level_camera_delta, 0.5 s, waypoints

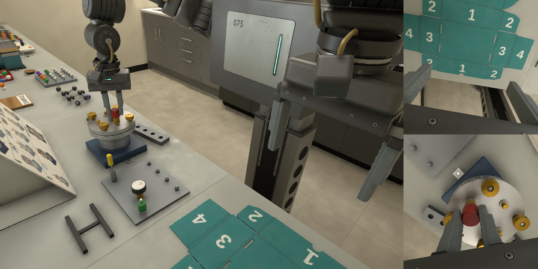R -251 351 678, 0 100 0, -98 0 -22, 24. L 148 193 248, 0 100 0, -65 0 76, 110. Base. Camera 517, 1 53 85, 100 -3 0

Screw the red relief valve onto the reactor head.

R500501500500643499477 L500500500 B500500500
